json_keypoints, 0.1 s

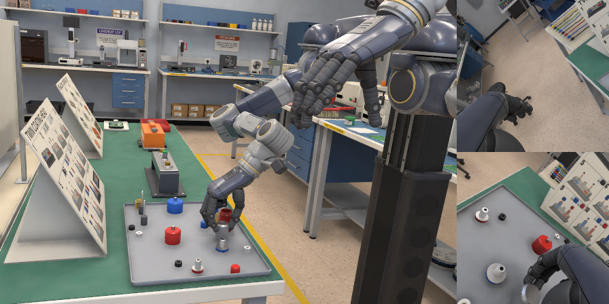R 396 19 900, 0 0 -100, 100 0 0, 23, tips 15 27 124, 24 65 125, 6 66 125, -10 41 59, -21 39 53. L 361 381 1226, 0 0 -100, -100 0 0, 96, tips 15 12 123, 21 -106 124, 4 -106 125, -13 -107 122, -28 -104 102. Base. Camera 664 867 1314, -29 -92 -26, -96 28 8
{"right": {"points": [396.1, 18.6, 1020.3, 374.7, 18.4, 900.3, 417.7, 18.6, 900.3], "thumb": [14.6, 27.2, 124.1], "index": [23.5, 65.0, 125.0], "middle": [6.4, 65.5, 125.1], "ring": [-9.6, 40.5, 58.6], "little": [-20.9, 39.3, 52.8]}, "left": {"points": [361.8, 381.1, 1345.9, 303.4, 381.5, 1226.0, 419.4, 380.9, 1225.7], "thumb": [15.1, 12.0, 123.1], "index": [21.1, -105.7, 124.2], "middle": [4.0, -106.2, 125.3], "ring": [-12.5, -106.9, 121.5], "little": [-28.1, -104.4, 102.2]}, "base": [0.0, 0.0, 0.000]}

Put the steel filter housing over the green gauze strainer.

{"right": {"points": [396.9, 14.4, 1045.8, 382.9, 13.3, 925.8, 410.8, 15.1, 925.8], "thumb": [15.2, 38.2, 121.3], "index": [22.6, 59.4, 123.3], "middle": [6.3, 60.0, 123.2], "ring": [-10.4, 41.3, 57.3], "little": [-20.5, 40.0, 52.1]}, "left": {"points": [361.8, 380.8, 1345.9, 303.3, 381.4, 1226.1, 419.3, 380.9, 1225.7]}, "base": [0.1, 0.0, 0.000]}
